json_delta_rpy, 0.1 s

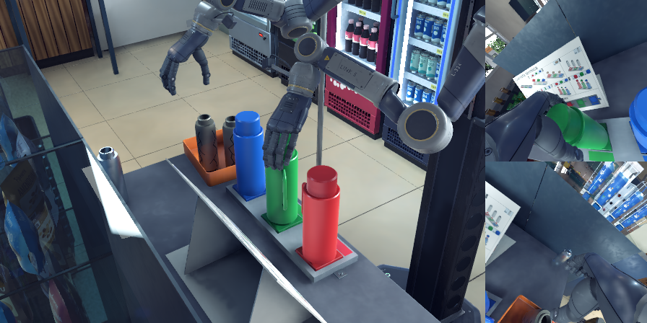R 567 -326 302, 0 0 -100, 100 2 0, 79, tips 15 0 124, 21 94 125, 4 93 125, -12 94 122, -28 94 107. L 464 -41 217, 0 0 -100, -88 -47 0, 86, tips 15 4 125, 21 -98 125, 3 -97 125, -13 -98 122, -28 -97 106. Base. Camera 955 801 844, -35 -75 -55, -89 45 -6

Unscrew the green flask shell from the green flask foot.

{"left": {"position": {"x": 0.3, "y": 0.4, "z": 0.3}, "rotation": {"roll": 0.1, "pitch": 0.5, "yaw": -11.4}}}
